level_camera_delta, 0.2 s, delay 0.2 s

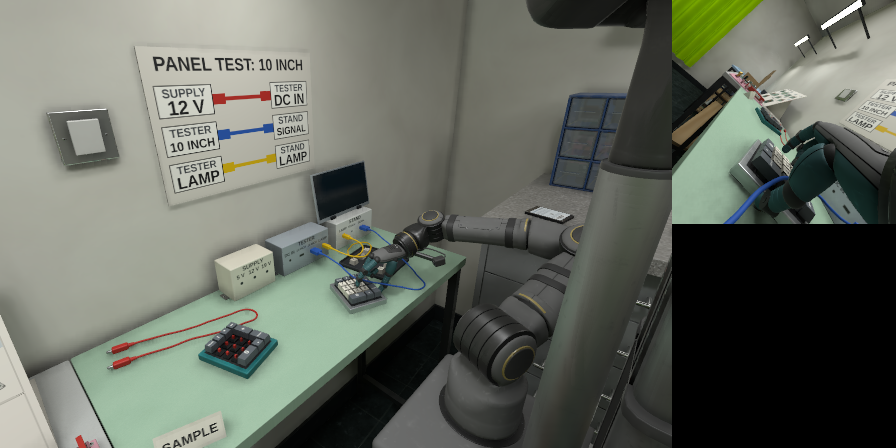R 69 449 693, -47 85 -25, -75 -53 -39, 41, tips 13 2 104, 13 74 105, 5 37 62. Base. Camera 481, -1 39 92, 100 2 0

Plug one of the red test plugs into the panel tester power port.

R491500490500500500483t501507500i500500500m500499500
